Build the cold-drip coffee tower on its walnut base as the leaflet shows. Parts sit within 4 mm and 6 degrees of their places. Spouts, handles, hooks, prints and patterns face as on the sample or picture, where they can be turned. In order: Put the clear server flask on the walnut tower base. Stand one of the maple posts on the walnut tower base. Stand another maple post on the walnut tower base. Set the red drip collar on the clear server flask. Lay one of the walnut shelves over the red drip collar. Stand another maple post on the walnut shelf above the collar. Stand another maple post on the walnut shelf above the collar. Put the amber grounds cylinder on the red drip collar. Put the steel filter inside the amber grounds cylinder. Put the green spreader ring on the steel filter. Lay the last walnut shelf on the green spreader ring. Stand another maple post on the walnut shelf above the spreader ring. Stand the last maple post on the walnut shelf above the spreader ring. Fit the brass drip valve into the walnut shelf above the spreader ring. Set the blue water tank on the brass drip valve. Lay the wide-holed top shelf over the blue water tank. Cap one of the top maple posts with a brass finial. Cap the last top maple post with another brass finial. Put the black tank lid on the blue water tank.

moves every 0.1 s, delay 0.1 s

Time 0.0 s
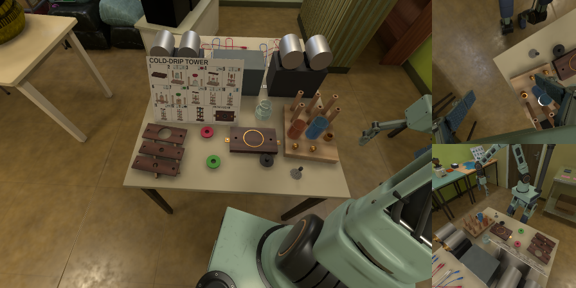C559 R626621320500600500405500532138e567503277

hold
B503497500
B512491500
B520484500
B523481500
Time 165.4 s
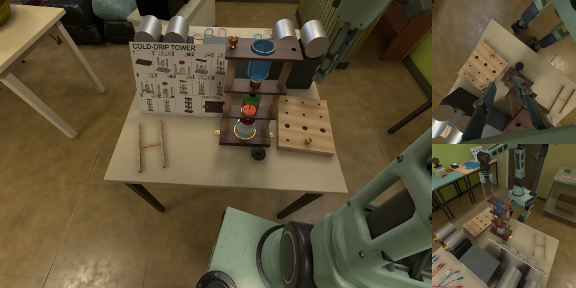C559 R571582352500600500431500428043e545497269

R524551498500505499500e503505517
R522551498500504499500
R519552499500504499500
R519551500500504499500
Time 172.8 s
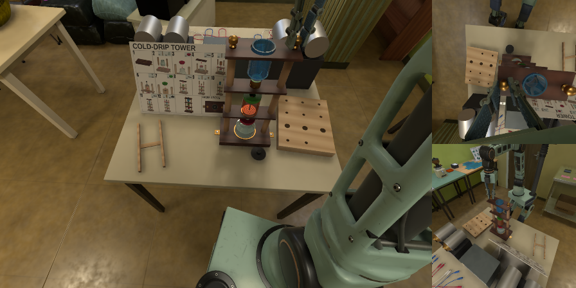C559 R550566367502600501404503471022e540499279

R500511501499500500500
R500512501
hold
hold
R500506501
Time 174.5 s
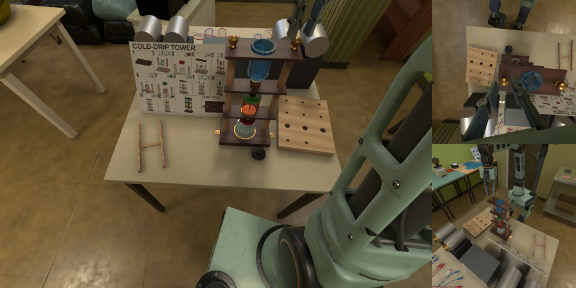C559 R550559367501600500404501471032e540500280

hold
R500501500500500500468
R500500500
hold
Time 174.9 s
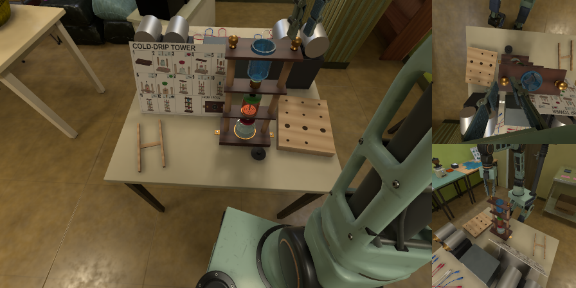C559 R550559367501600500404501471025e540500280

hold
hold
hold
R500501500
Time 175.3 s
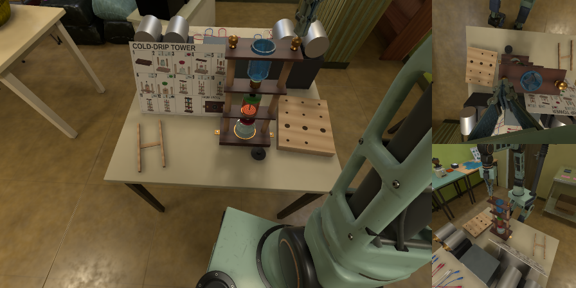C559 R550559367501600500404501471000e540500280

R500503500
R500505500
R500508500
R500510501
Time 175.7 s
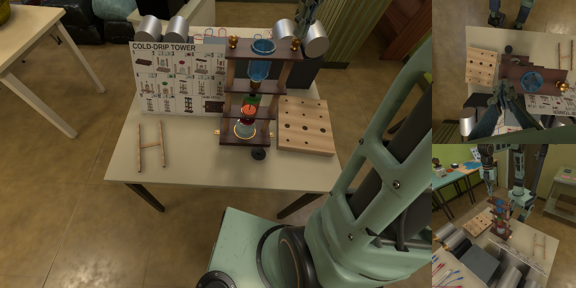C559 R550561367501600500404501471000e540500280

R500511501
R499515501
R499518501
R499520501498500500500
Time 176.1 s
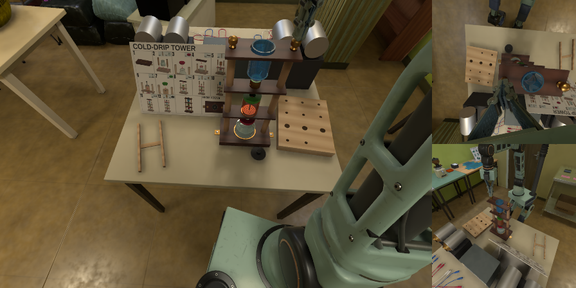C559 R550561367501600502404501471000e540499280

R500521502
hold
hold
R499514502
R500507502
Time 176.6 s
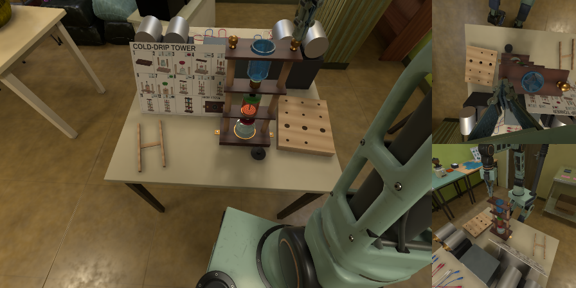C559 R550561367500600502404501471000e540499280

R501497502
R505486501
R519478500500501500500
R533482498501502500500
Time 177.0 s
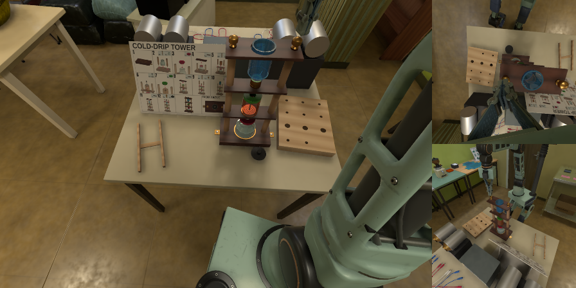C559 R552557367501600500404501471000e541500281

R541499494501503500500
R542516488501504500539
R537530482502504500500
R528538480502504500500
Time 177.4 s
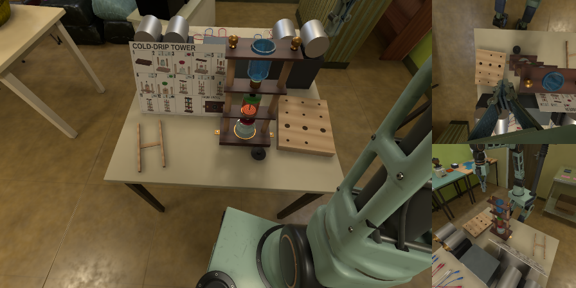C559 R570561362500600502403501477005e544499277

R521543478502504500500
R517545479502504500500
R512547478502504500500
R508547479501504500500
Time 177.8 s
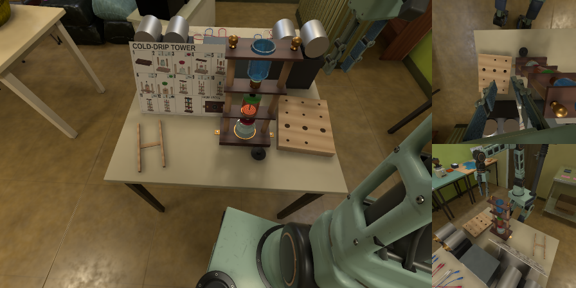C559 R578581353500600505402501483039e545497269

R503548481501504500500
R499548482502504500500
R493549483502505500500
R488548485501505500500
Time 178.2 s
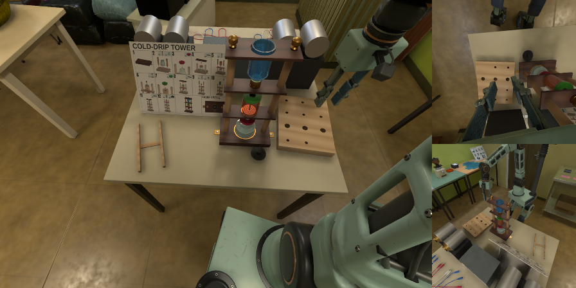C559 R578602345500600508401501489039e545496267

R481548488501504500500
R476546491502504500500
R471543494502504500500
R467541496502504500500e492503516
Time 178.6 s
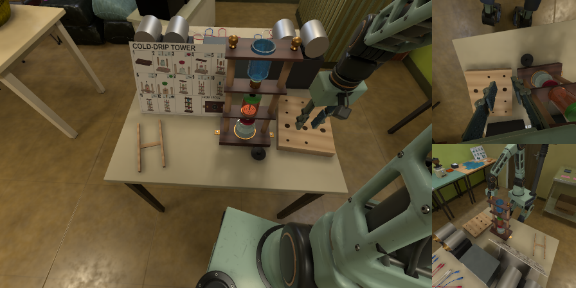C559 R569620341500600510400501495039e545497269

R464539498502504500500
R463538500502504500500
R463538502502504501500
R466538503502503501500
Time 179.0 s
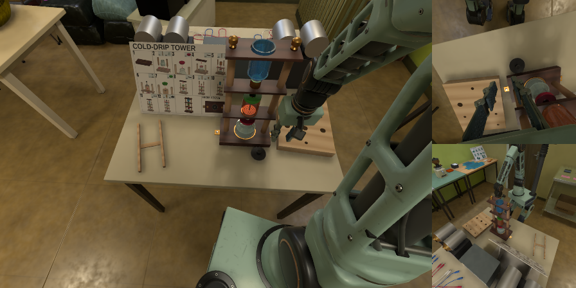C559 R552639341501599512400501502039e540500281

R471538503501503500500
R478536502501502500500
R487528502
R495518500
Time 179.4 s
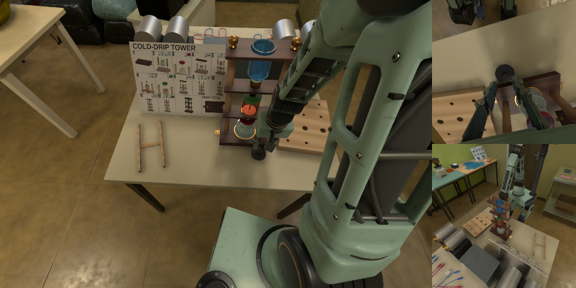C559 R543654342502599513400501505039e536506294

R499508501500500501500
hold
hold
hold
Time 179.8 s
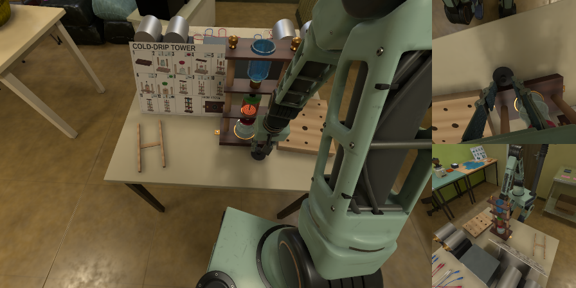C559 R542657342501599513400500505039e537507296

R501503499
R501506499
R500511500
R500514500
R500512500
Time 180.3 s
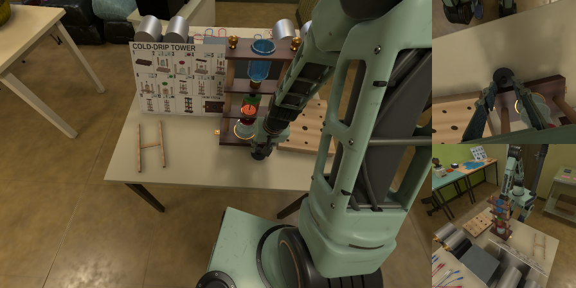C559 R542660342501599513400500505039e538510300

R500507500500500500461
R500504500
hold
R500501500
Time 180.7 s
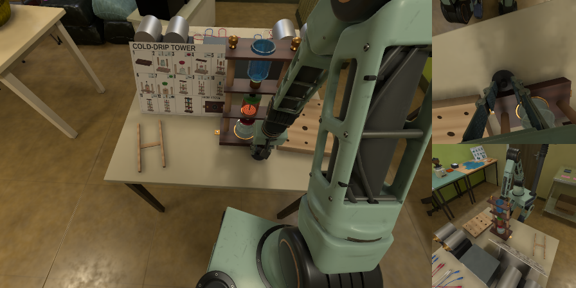C559 R543663342501599513400500505027e538511302

hold
hold
hold
hold
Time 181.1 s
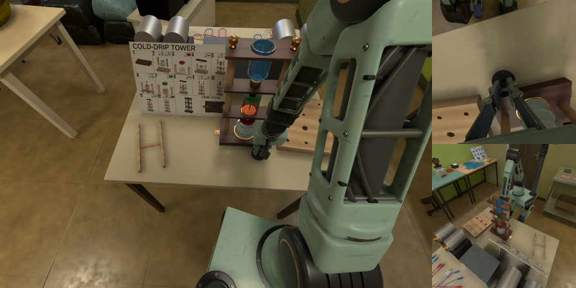C559 R542663342501599513400500505015e538511302

R500494500
R502486500
R510476498
R520469496
